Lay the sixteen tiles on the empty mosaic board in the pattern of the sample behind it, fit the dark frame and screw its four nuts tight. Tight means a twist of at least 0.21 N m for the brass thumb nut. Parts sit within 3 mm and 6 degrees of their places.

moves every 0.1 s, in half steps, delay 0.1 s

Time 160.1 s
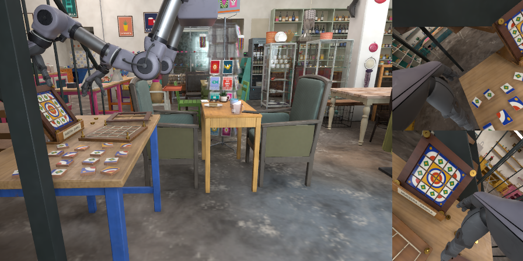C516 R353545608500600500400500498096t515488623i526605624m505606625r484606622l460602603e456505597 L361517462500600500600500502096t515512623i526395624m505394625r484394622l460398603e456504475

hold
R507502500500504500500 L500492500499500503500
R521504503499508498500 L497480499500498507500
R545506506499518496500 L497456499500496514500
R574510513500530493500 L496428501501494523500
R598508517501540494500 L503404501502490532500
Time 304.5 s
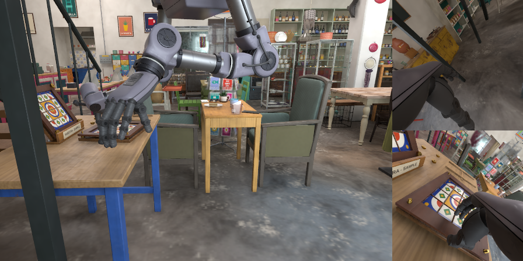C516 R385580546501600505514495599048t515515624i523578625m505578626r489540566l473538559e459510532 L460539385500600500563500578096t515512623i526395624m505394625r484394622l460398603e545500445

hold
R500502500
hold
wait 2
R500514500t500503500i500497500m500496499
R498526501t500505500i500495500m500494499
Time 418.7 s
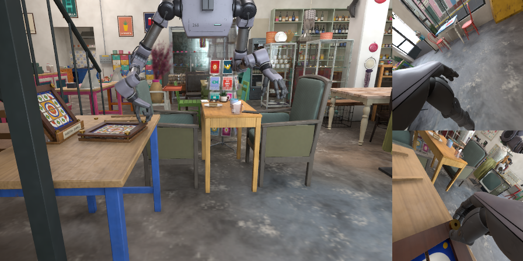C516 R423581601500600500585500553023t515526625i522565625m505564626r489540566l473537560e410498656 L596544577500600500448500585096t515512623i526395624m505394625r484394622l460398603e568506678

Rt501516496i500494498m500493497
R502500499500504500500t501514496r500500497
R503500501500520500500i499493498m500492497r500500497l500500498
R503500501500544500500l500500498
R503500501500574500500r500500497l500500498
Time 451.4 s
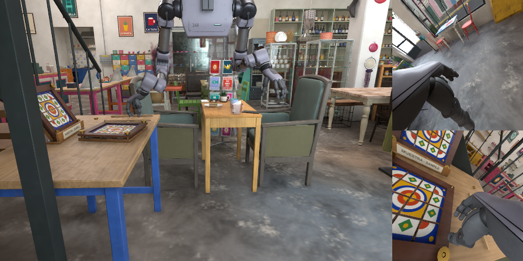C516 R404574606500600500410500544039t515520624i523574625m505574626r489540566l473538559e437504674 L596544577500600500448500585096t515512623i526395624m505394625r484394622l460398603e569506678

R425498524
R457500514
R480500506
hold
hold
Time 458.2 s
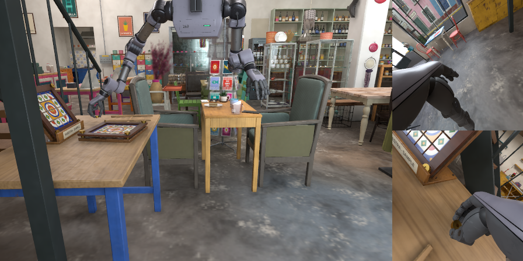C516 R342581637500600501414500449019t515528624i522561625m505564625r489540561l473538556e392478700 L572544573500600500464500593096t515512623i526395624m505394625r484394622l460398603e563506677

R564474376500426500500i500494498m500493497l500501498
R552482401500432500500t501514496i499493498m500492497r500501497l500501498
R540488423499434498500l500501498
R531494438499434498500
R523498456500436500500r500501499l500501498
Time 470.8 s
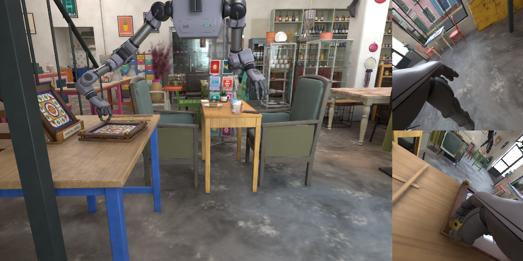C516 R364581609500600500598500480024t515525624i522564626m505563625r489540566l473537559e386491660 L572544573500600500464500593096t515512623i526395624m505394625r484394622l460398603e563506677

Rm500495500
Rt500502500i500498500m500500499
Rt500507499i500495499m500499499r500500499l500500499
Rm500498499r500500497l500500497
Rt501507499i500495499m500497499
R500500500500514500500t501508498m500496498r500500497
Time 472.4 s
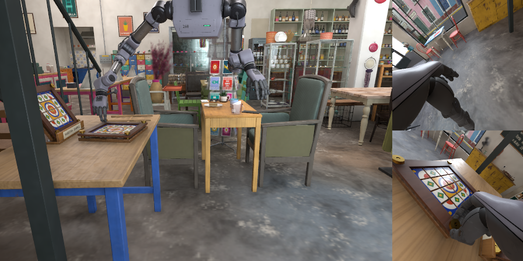C516 R364581609500600501506501400019t514528624i522564626m505560625r488541556l472539552e387481689 L572544573500600500464500593096t515512623i526395624m505394625r484394622l460398603e563506677

R503500501498562501500
R503500501498560501500
R503500501498562501500
R502500499498572501500
R503500498499578503500t504514497r500501500l500501499
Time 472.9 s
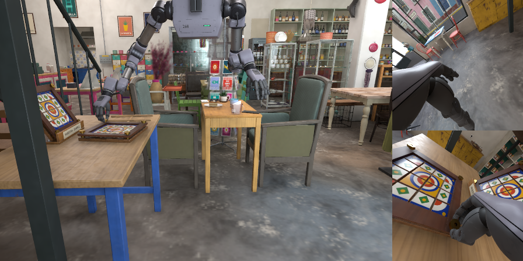C516 R363581609501600501451501413019t514528624i522564626m505561625r488542556l472540551e400490694 L572544573500600500464500593096t515512623i526395624m505394625r484394622l460398603e563506677

R503500498499586503500
R502500499499598503500
R502500499498610501500
R501500497498610501500
R501500497501612502500
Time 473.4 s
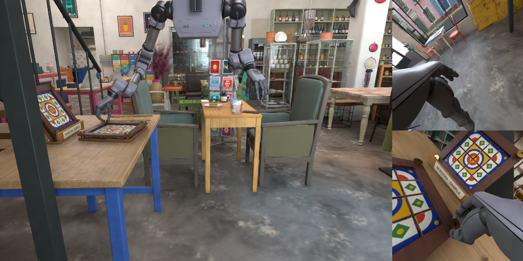C516 R363581609501600499402501481019t514528624i522563626m505560625r488543556l472541550e414502686 L572544573500600500464500593096t515512623i526395624m505394625r484394622l460398603e562506677

R501500497503612501500
R501500497503612501500
R501500497501610502500
R501500497501610502500
R501500497502612499500
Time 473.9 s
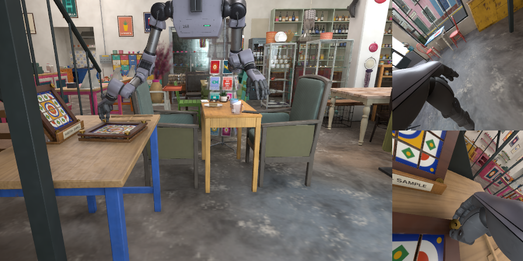C516 R364581609500600499429501571019t514528625i522563626m505560625r488543556l472541550e417510663 L572544573500600500464500593096t515512623i526395624m505394625r484394622l460398603e562506677

R501500497502610499500t505515496m500496499
R499500496502606499500
R499498496502582499500
R498498497502548499500
R499500498502522499500
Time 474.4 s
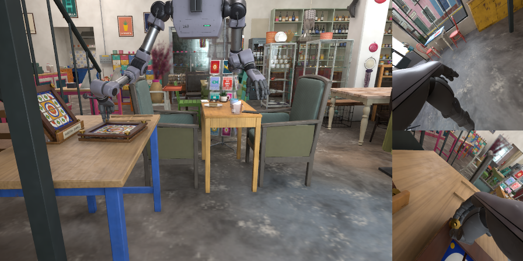C516 R364581609500600500498500600019t515528624i522564626m505561625r488543556l472541550e409507646 L572544573500600500464500593096t515512623i526395624m505394625r484394622l460398603e563506677

hold
R496500498500502500500
hold
Rt503513496
Rt501506499i500495499m500498499
Rt500499500i500501500m500500501
R499498498m500501500
R499498498500498500500i500501500m500501500
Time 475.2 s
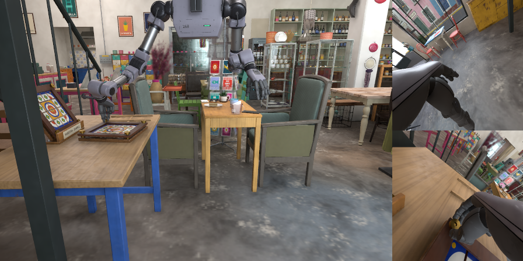C516 R364581609500600500502500600021t515527625i522565626m505561626r488543556l472541550e409507646 L572544573500600500464500593096t515512623i526395624m505394625r484394622l460398603e563506677

R499496498500486500500t501499500i500501500m500501499
R499494498500468500500i500501500m500502500
R498492501500440500500t500495500i501505500m500506500r500500501l500499501
R498494501500414500500i501507499m500509499r500498505l500499504
R500498500500400500500t499497500i500504499m500509499r500497506l500499505
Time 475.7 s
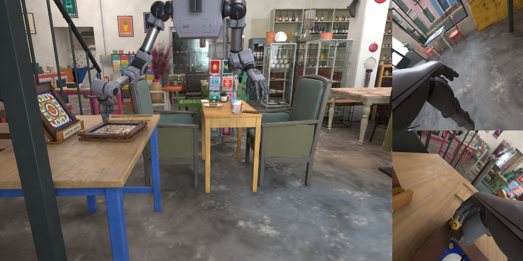C516 R364580609500600500471500596028t516524625i522569626m505566626r488543557l472540551e413509653 L572544573500600500464500593096t515512623i526395624m505394625r484394622l460398603e563506677

R501502502500394500500m500504500r500498507l500499504
R500500500498392501500i500499500m500500501r500499505l500499504
R500500500498392501500m500498500l500499504
R500500500498392501500r500500502l500499504
R501500502498394501500l500499502
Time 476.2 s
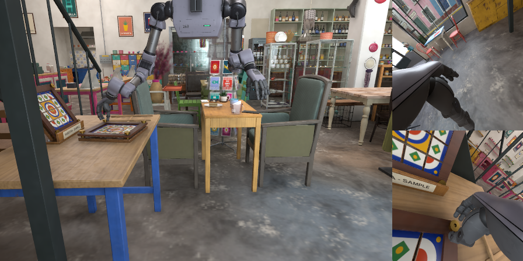C516 R364580609500600501406500533034t515522625i523571625m505571625r489540565l473538558e417508676 L572544573500600500464500593096t515512623i526395624m505394625r484394622l460398603e563506677

R500500500497392499500
R500500500499392498500
R500500500499392498500
R502500499499390498500
R501500502498400497500
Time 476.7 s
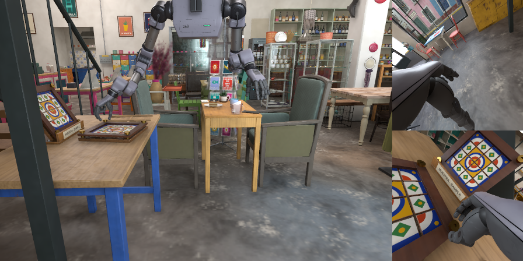C516 R364580609499600501419500442034t515522625i523571625m505571625r489540566l473538559e406495693 L572544573500600500464500593096t515512623i526395624m505394625r484394622l460398603e563506677

R500498500496416498500
R498498501497424499500
R498500501499432498500
R497500499499438498500
R499500498499440498500
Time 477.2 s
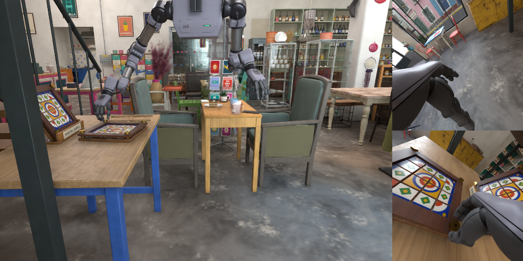C516 R364580609500600500476500403034t515522625i523571625m505571625r489540566l473538559e393484694 L572544573500600500464500593096t515512623i526395624m505394625r484394622l460398603e563506677

R500500500502442499500
R500498500502440499500
R500498500502438499500
R499498498501436497500
R502498499501428497500
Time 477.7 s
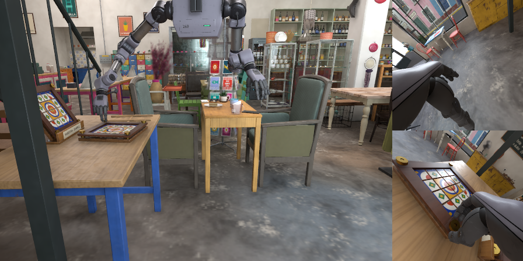C516 R364580609499600500529500404034t515522625i523571625m505571625r489540566l473538559e382478684 L572544573500600500464500593096t515512623i526395624m505394625r484394622l460398603e563506677

R502498499501410497500
R502500499502398499500
R502504499503400498500
R500506500503418498500
R500506500503452498500
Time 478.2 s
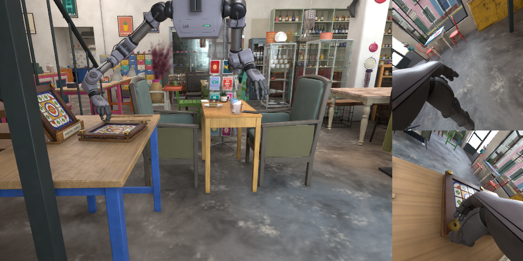C516 R364581609499600499589500454034t515522625i523571625m505571625r489540566l473538559e384488666 L572544573500600500464500593096t515512623i526395624m505394625r484394622l460398603e562506677

R499504503503478498500
hold
hold
hold
Rt500504500i500496500m500497500
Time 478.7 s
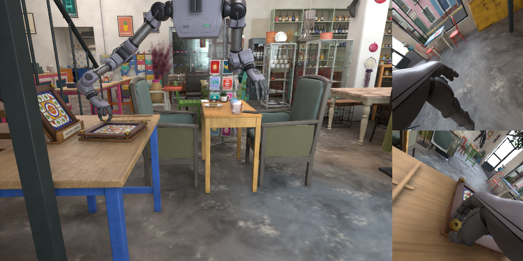C516 R364581609500600500595500469034t515522625i523571625m505571625r489540566l473538559e385489663 L572544573500600500464500593096t515512623i526395624m505394625r484394622l460398603e563506677

Rt500505500i500495500m500496500
Rt500505500i500495500m500496500
Rt500505500i499495500m500496500
Rt500500499i499495500m500496500
Rt500499500i499495500m500496501
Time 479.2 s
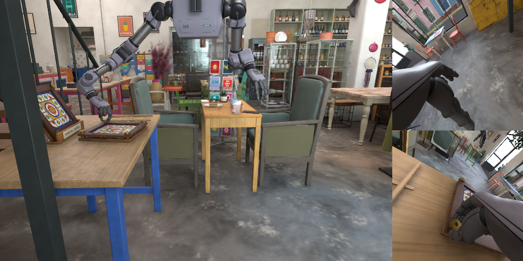C516 R364581609500600500595500469023t515527625i522565626m505565625r489540566l473538559e385489663 L572544573500600500464500593096t515512623i526395624m505394625r484394622l460398603e563506677

R502500499500498500500i500499500m500496501
R500500500m500495500
Rm500494500
Rt501506499i500495499m500497499
Rt501512497i499493498m500495497r500500498l500500498
Rt501517496i499491498m500493496r500500497
R500500500500512500500t501514497i499493498m500494497l500500497
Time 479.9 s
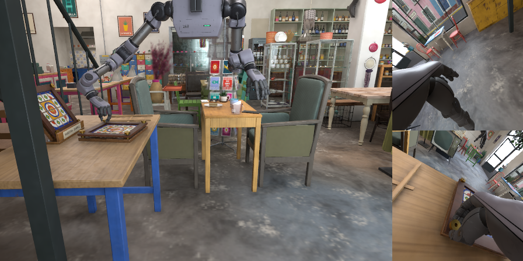C516 R364581609500600500595500469021t515526624i522562626m505562626r489540565l473538558e385490662 L572544573500600500464500593096t515512623i526395624m505394625r484394622l460398603e563506677

R500500500500530500500t501511497i499494498r500500497
R500500500500554500500r500500497l500500498
R500500500499582503500l500500498
R500500500498600501500t502512497i499494498r500500497l500500498
R500500500498604501500t502514497i499493498m500494497l500500498
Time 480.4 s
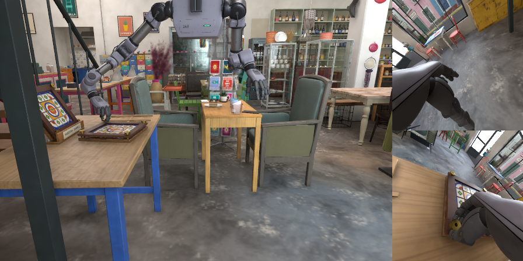C516 R364581609499600501572501431021t514526624i522562625m505561626r489540560l473538555e382482676 L572544573500600500464500593096t515512623i526395624m505394625r484394622l460398603e563506677

R498500501500594500500t502515496i499492498m500493497r500501497l500501498
R499500503498580501500l500501498
R501500502498568501500m500492497r500501498l500501498
R500500500498562501500r500501499
R500500500498560501500
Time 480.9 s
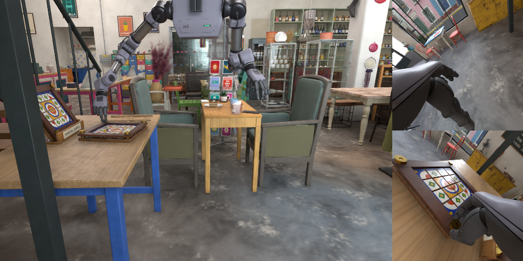C516 R364581609500600501507501400020t514527624i522562626m505562626r488541557l473539552e388482690 L572544573500600500464500593096t515512623i526395624m505394625r484394622l460398603e563506677

R500500500498560501500r500502499l500501499
R500500500498560501500
R500500500499564503500
R501500502499574503500
R501500502499584503500
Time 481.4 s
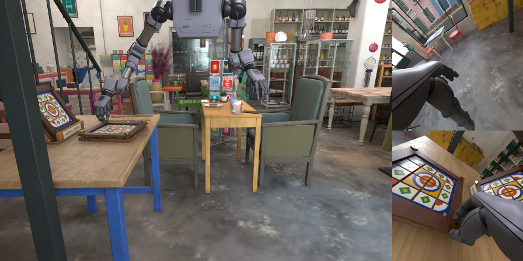C516 R364581609501600500455501411020t514527624i522562626m505562626r488543556l472540551e401491694 L572544573500600500464500593096t515512623i526395624m505394625r484394622l460398603e563506677

R500502500501596502500
R500500500501604502500
R501500502501606502500
R501500502501610502500
R501500502501610502500t503514497i499491497l500501500
